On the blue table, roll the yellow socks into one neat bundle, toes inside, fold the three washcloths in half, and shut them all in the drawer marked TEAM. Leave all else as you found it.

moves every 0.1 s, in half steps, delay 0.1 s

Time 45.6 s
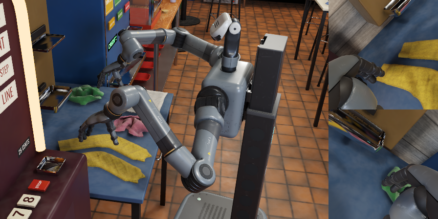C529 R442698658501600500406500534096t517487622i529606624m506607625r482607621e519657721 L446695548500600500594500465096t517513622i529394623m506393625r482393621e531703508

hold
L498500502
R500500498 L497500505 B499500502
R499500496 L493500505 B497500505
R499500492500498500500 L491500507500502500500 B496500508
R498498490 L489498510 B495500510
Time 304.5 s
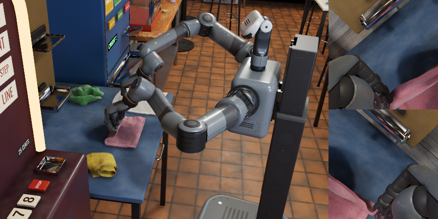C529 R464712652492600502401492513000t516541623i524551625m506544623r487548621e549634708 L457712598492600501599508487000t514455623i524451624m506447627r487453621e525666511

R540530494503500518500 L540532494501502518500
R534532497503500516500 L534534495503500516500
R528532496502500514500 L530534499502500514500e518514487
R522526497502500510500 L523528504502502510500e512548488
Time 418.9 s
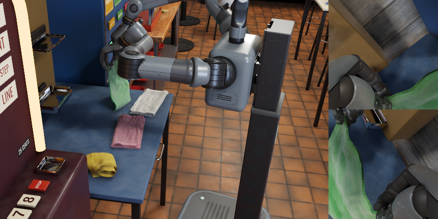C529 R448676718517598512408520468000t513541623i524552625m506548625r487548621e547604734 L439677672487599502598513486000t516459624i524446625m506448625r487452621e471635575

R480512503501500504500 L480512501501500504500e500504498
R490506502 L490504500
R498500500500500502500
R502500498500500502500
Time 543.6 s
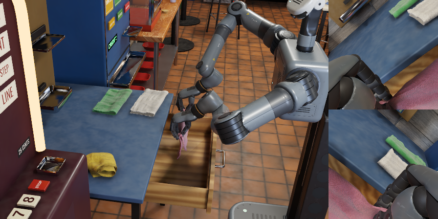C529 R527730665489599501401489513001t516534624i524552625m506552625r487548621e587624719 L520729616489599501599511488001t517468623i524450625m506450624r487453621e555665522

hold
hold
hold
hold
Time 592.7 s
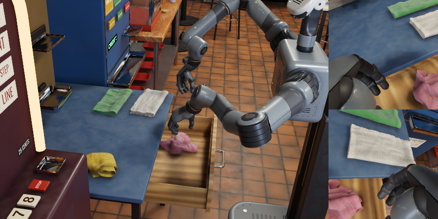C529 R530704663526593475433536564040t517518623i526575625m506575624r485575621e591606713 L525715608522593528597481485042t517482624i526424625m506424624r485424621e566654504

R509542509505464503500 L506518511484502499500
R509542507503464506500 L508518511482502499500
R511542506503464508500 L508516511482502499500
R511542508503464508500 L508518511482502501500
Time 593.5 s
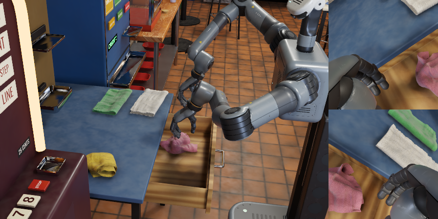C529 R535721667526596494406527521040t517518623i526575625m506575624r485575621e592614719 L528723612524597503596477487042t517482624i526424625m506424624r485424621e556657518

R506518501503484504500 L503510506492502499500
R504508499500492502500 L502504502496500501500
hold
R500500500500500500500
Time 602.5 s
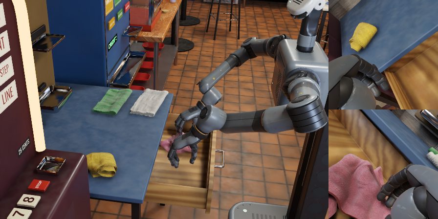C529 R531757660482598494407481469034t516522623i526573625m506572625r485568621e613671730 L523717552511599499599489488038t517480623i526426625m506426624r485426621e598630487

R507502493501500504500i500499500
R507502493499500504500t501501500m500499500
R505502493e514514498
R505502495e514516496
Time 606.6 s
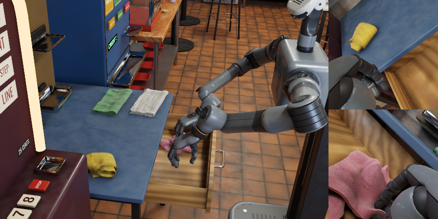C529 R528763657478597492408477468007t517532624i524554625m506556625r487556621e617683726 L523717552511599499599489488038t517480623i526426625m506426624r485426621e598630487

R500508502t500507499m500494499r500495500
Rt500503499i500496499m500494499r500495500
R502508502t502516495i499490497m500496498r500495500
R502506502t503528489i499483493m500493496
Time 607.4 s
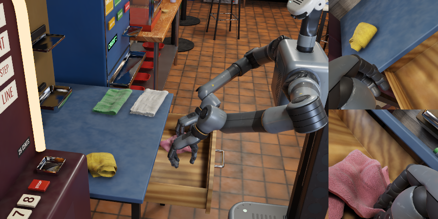C529 R528763657479597493408477468000t515536624i524552625m506553625r487549621e617682726 L523717552511599499599489487038t517480623i526426625m506426624r485426621e598630487

hold
R502500502i498477489
R504494499502498498500
R504486497501498496500
R503476495501498494500
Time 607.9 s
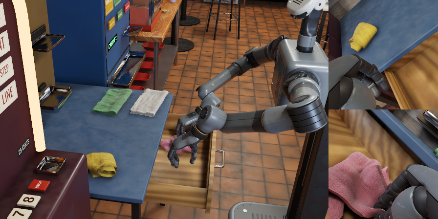C529 R529761657480598493408479467000t515536624i524552625m506553625r487548621e616681726 L523717552511599499599489488038t517480623i526426625m506426624r485426621e598630487

R505470493503496493500
R507468491503494493500
R506466487503492493500
R506468485503492493500 L500500498
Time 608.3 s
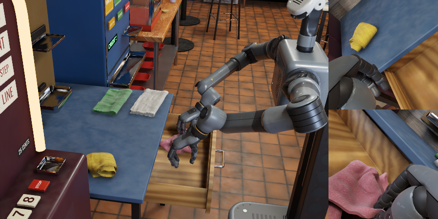C529 R530755655485599495408484463000t515536624i524552625m506553625r487548621e613675728 L523717552511599499599489487038t517480623i526426625m506426624r485426621e598630487

R506472485503492493500
R506474485501492494500
R506480489501494494500
R505486491
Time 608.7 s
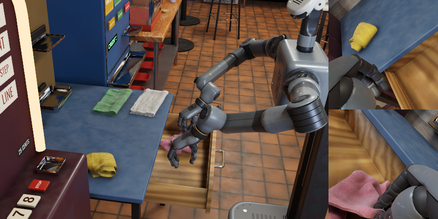C529 R531749652490599495410489458000t515536624i524552625m506553625r487548621e610671729 L523717552511599499599489488038t517480623i526426625m506426624r485426621e598630487

R501494496500498498500
L500500502
hold
hold
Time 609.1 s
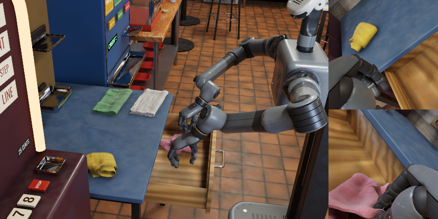C529 R532748652491599495410489458000t515536624i524552625m506553625r487548621e609670729 L523717552511599499599489488038t517480623i526426625m506426624r485426621e598630487

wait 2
Re484480501
Re468458501
R500498500e462448500
R500498498e461450496
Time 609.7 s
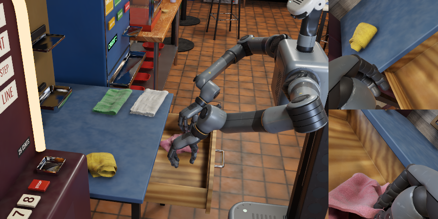C529 R532749652491599495410489458000t515536624i524552625m506553625r487548621e606666729 L523717552511599499599489487038t517480623i526426625m506426624r485426621e598630487

Re463452494
Re467454493
Re464454488
Re463454486
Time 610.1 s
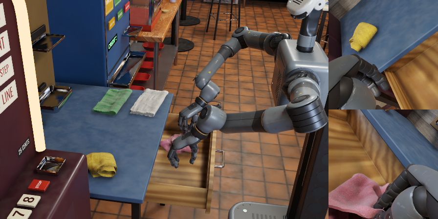C529 R532748652491599495410489458000t515536624i524552625m506553625r487548621e596653727 L523717552511599499599489488038t517480623i526426625m506426624r485426621e598630487

Re465458483
Re465456481
R500498498e464458477
R499496496502498500500e468462477
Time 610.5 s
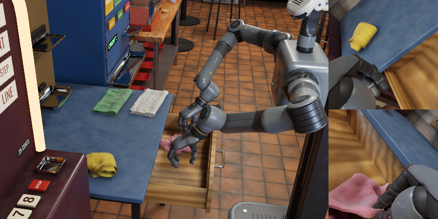C529 R532748652491599495410490458000t515536624i524552625m506553625r487548621e589644723 L523717552511599499599489487038t517480623i526426625m506426624r485426621e598630487

R503492493502496500500
R504486485502494498500
R505482479503490495500
R505476471503486493500
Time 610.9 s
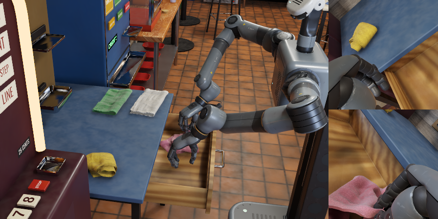C529 R532747650492600496411491456000t515536624i524552625m506553625r487548621e586640721 L523717552511599499599489487038t517480623i526426625m506426624r485426621e598630487

R505474467503484493500
R504476463505482493500
R504482461505482493500
R503486457503482493500
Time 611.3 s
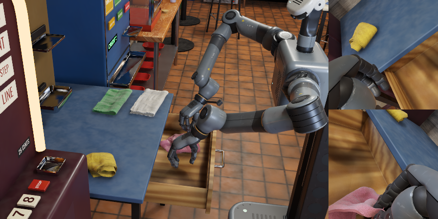C529 R533742643496600498416496445000t515536624i524552625m506552625r487548621e581632715 L523717552511599499599489488038t517480623i526426625m506426624r485426621e598630487

R503492457503480495500
R503494457502476498500
R503496455502474498500
R501496455502476498500
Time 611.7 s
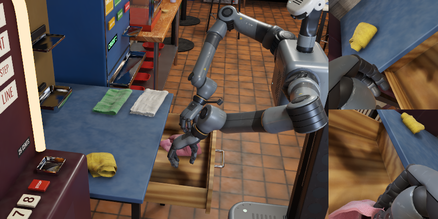C529 R534740634500600500426500433000t516535624i524552625m506552625r487548621e573625705 L523717552511599499599489488038t517480623i526426625m506426624r485426621e598630487

R501498455502476498500
R501500455502476498500
R499506458502478498500
R498512460502480498500
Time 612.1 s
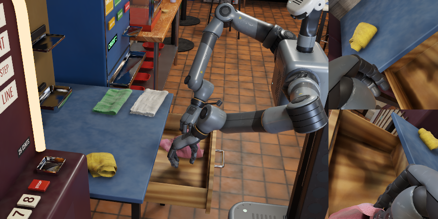C529 R534739625501600501439502421000t516535624i524552625m506552624r487548621e567618689 L523717552511599499599489488038t517480623i526426625m506426624r485426621e598630487

R498514462502480500500
R497514468502482500500
R498512476502486500500
R500510486500492500500
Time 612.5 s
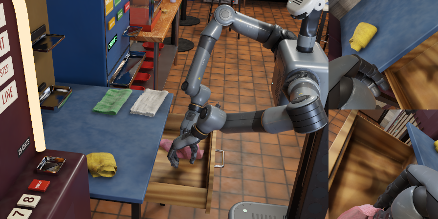C529 R534742617502600503451503413000t517535624i524552625m506552624r487548621e563616673 L523717552511599499599489488038t517480623i526426625m506426624r485426621e598630487

hold
hold
R500498500
hold
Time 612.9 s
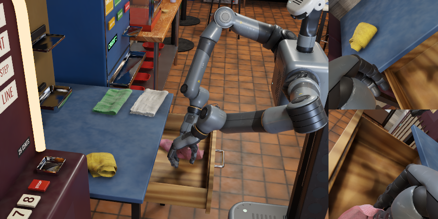C529 R534743615502600503455503411000t517535624i524552625m506552624r487548621e563617670 L523717552511599499599489487038t517480623i526426625m506426624r485426621e598630487

R500500498 L500500498500502500500
R499502494500498500500 L498502498498506500500
R498504488500496500500 L496502499498510500500
R496504485500494500500 L496504499500516500500
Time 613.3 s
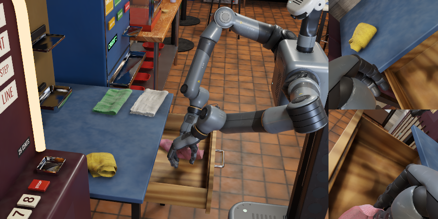C529 R534744614502600503455503411000t517535624i524552625m506552624r487548621e562617669 L523717552511599498598489486038t517480623i526426625m506426624r485426621e598630487

R497504478500494500500 L495506495500522500500
R496506474500492500500 L493506495500524500500
R494508475500492500500 L491506495500526500500
R492510477500492500500 L491506497502528500500
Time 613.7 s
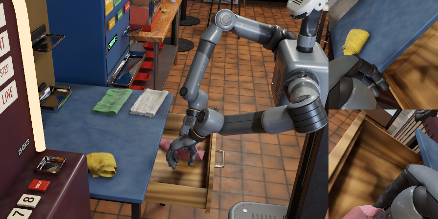C529 R533745610502600503459503409000t517535624i524552625m506552624r487548621e562618663 L521719551510599496595489471038t517480623i526426625m506426624r485426621e598630487

R494510477500492500500 L491506497500526500500
R494510475500492500500 L494506499500526502500
R494512473500494500500 L493506497500526500500
R494512475500494500500e498516476 L493506497500526500500
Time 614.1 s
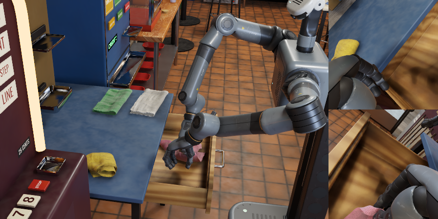C529 R531747604502600503466503406000t517535624i524552625m506552624r487548621e562621653 L519720550509599495586490450038t517480623i526426625m506426624r485426621e597630487

R494512475500492502500e499516478 L494506499500528500500
R492512473500494502500e500516476 L494508499500528500500
R492514473500494500500 L494506499500526500500
R494514473500494500500 L495506497500526500500
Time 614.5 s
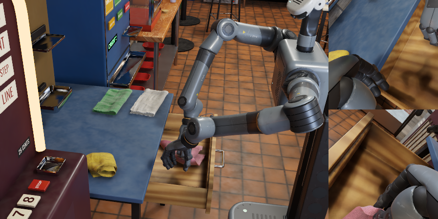C529 R529750599501600503469504405000t517535624i524552625m506551624r487548621e562624649 L518722550508599494576490435038t517480623i526426625m506426624r485426621e596630487

R492516475500494500500 L495506497500526500500
R492516475500494500500 L496508499498528500500
R492516475500494500500 L494508499498526500500
R492516477500494500500 L496506499500524500500
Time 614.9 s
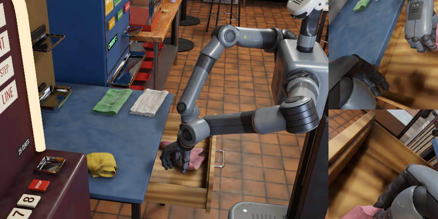C529 R528753593501600504474504404000t517535624i524552625m506551624r487548621e562628643 L517723549506599492561490422038t517480623i526426625m506426624r485426621e593631488

R493514479500496502500 L498504498500520500500
R496510485498496502500e499516496 L498504498500516500500
R496506490e498512500 L498502500500510500500
R497502496500500500500e498506502
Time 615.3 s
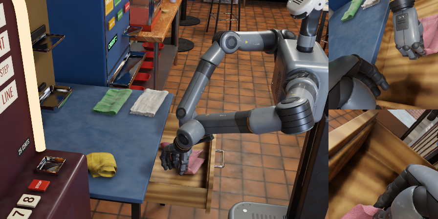C529 R526756589501600503477504403000t517536624i524552625m506551624r487548621e563633639 L516725549505600492548490413038t517480623i526426625m506426624r485426621e591633489

hold
hold
L500498502500502500500
L500500502
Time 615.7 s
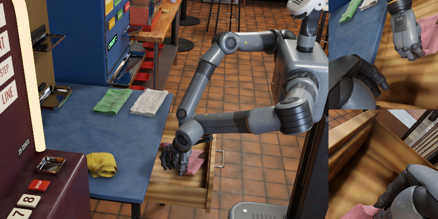C529 R526757588501600504478504403000t517536624i524552625m506551624r487548621e563634639 L516725549505600491547490412038t517480623i526426625m506426624r485426621e590633489

hold
hold
hold
R500510498498500500500
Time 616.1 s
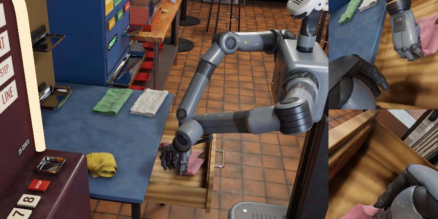C529 R526757588501600503477504403000t517536624i524552625m506551624r487548621e563633639 L516725549505600491546490412038t517480623i526426625m506426624r485426621e590633489

R498520498496500501500
R498522498496500501500e491528520
R495518497496500501500
R497512496
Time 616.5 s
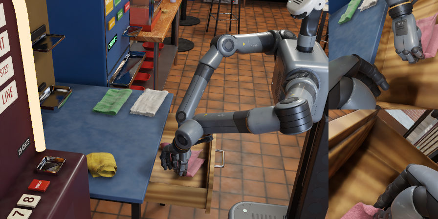C529 R525761587501600501477501403000t517536624i524552625m506551624r487548621e561639642 L516725549504600491546490412038t517480623i526426625m506426624r485426621e590633489

R502508498
R502504498
hold
hold
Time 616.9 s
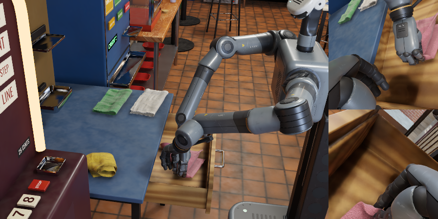C529 R525762587500600500477501403000t517536624i524552625m506551624r487548621e561640642 L516725549504600491546490412038t517480623i526426625m506426624r485426621e590633489

hold
R500500498498500500500t504531486i498481491m500493496r500502500
R499500496496500501500t501514494i500496497m500505499r499511501
R497500494494500501500t500492500i501514500m500518501r498521501
R497500492494500503500t500484500i502519499m500515500r498525501
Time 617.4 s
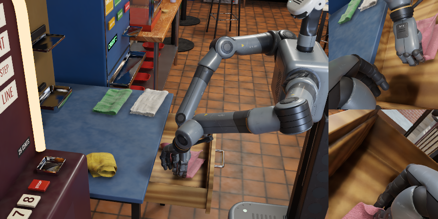C529 R525762586500600499477499403001t517537623i524554625m506554624r487554622e561641643 L516725549504600491546490412038t517480623i526426625m506426624r485426621e590633489

R497498492496500503500t500481500i502520499m500518500r499516499
R499498492496500501500t500483500i501512500m500509500
R499498492494500501500t500489499i500504500m500505500
R499498492
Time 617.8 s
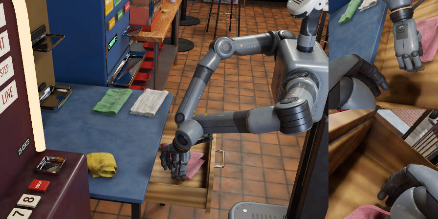C529 R524762584499600494477494403040t517517623i526574625m506573624r485573621e560642646 L516725549504600491546490412038t517480623i526426625m506426624r485426621e590633489

R497496492496500501500
R498496490494500501500t500500501
R498494488494500501500t500505501
R496490486496500501500t500506501
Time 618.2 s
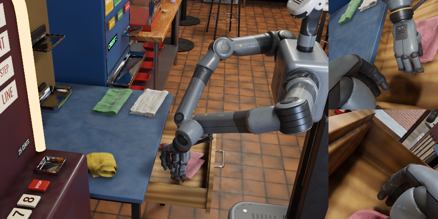C529 R524761582498600491477491403043t517514623i526573625m506573624r485573621e560643647 L516725549504600491546490412038t517480623i526426625m506426624r485426621e590633489

R496486485496500501500
R497484484496500501500t500503500
R498480488494502503500
R501474494494504503500
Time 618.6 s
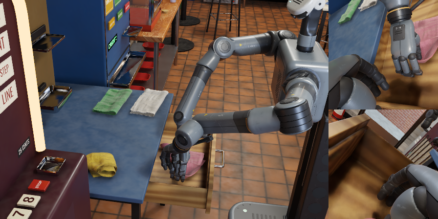C529 R523757578497599488477487403037t517520624i526573625m506573624r485573621e560642648 L516725549504600491546490412038t517480623i526426625m506426624r485426621e590633489

R502468502498508500500
R503466506500510500500
R503478504500508500500
hold
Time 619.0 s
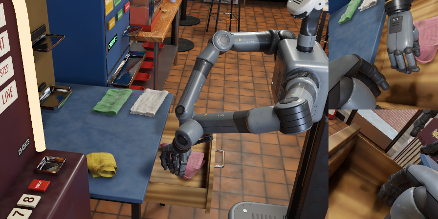C529 R524751579496599487472486405037t517520624i526573625m506573624r485573621e559638651 L516725549504600491546490412038t517480623i526426625m506426624r485426621e590633489

hold
hold
hold
R504488510500504500500
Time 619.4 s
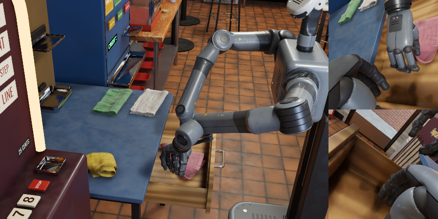C529 R524751579496599487471486405037t517520624i526573625m506573624r485573621e559637651 L516725549505600491546490412038t517480623i526426625m506426624r485426621e590633489

R505476521502512498500
R508464535506518497500
R513458543508524497500
R514458550508528497500
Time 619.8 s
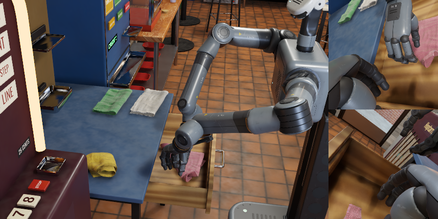C529 R525744586496599491459490409037t517520624i526573625m506573624r485573621e560628658 L516725549505600491546490412038t517480623i526426625m506426624r485426621e590633489

R515462556507530495500
R513468557507532495500
R513474557507532495500
R513480557505532495500
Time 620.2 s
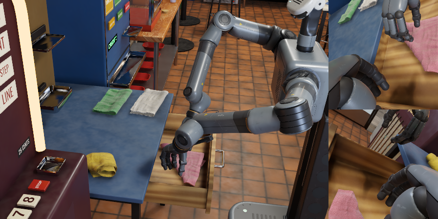C529 R528738597497600496441495420036t517520624i526573625m506573624r485573621e561621666 L516725549505600491546490412038t517480623i526426625m506426624r485426621e590633489

R515484556505532493500
R513486559507532493500
R512488561507532493500e515478530
R512492565505532493500e516480534
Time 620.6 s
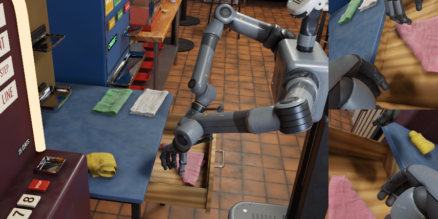C529 R531734609502600501423502436036t517520624i526573625m506573624r485573621e563617677 L516725549505600491546490412038t517480623i526426625m506426624r485426621e590633489

R513494571505530493500e518482538
R512494577505530491500
R513496581505530491500
R512496577505528491500
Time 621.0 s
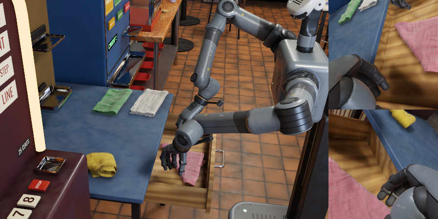C529 R534732628508600503409509459036t517520624i526573625m506573624r485573621e569612688 L516725549505600491546490412038t517480623i526426625m506426624r485426621e590633489

R511500571505524493500
R507500556503520495500
R506500540501514496500
R503500522 L502500498
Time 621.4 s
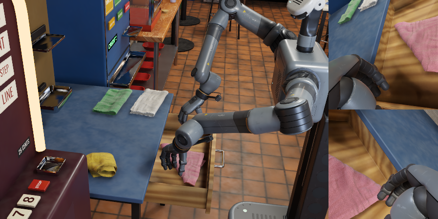C529 R536732640513599503405513474036t517520624i526573625m506573624r485573621e573611695 L516725549504600491546490412038t517480623i526426625m506426624r485426621e590633489

hold
R500500500502500500500
hold
hold
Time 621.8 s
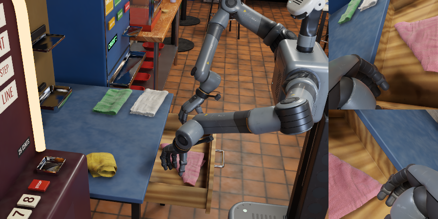C529 R537732641513599504404514474036t517520624i526573625m506573624r485573621e573610695 L516725549504600491546490412038t517480623i526426625m506426624r485426621e591633489

R500500498500502498500t500503500i500497500m500498500r500497500 L502500512498494498500t500498500i500502500m500502500r500503500
R501502496499506496500t500504500m500499500 L507502521497488496500t500496500m500501500
R503504491501508494500t501514497i499492498m500496499 L513506532497484496500t501486497i499507499m500504499
R504508487501510492500t500503500i500498500m500499500 L516510540495478497500t500498500i500501500m500501500
